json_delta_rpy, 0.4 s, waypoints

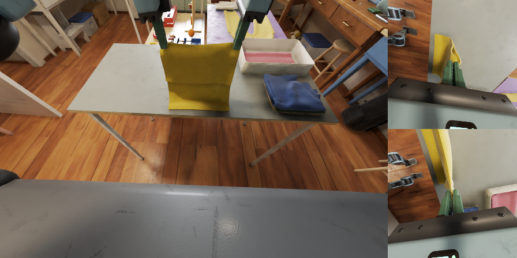R 627 -112 224, 1 8 -100, 100 0 1, 5. L 629 112 220, 2 -10 -99, 100 0 2, 3. Base. Camera 202 3 428, 51 2 -86, 4 -100 0

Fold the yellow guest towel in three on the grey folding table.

{"right": {"position": {"x": 39.3, "y": -0.8, "z": -31.8}, "rotation": {"roll": 0.0, "pitch": -0.7, "yaw": 0.0}, "grip": 0.06}, "left": {"position": {"x": 40.1, "y": 0.6, "z": -31.1}, "rotation": {"roll": 0.0, "pitch": -1.0, "yaw": 0.0}, "grip": 0.00}}
